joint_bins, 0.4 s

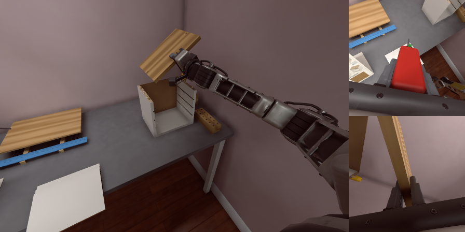R joints 51 49 -46 91 -1 -29 118, 683 -298 1157, 100 6 0, -3 57 82, 15. L joints 123 76 -96 108 -70 78 -5, 448 294 1212, 43 -37 -82, -65 -76 0, 42. Torso joints 469. Base. Head -25 39. Camera 119 -36 1354, 71 -33 -63, -42 -91 0

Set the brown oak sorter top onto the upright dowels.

78 77 186 86 98 173 178 1 128 128 128 128 128 128 128 73 128 128 128 128 128 128
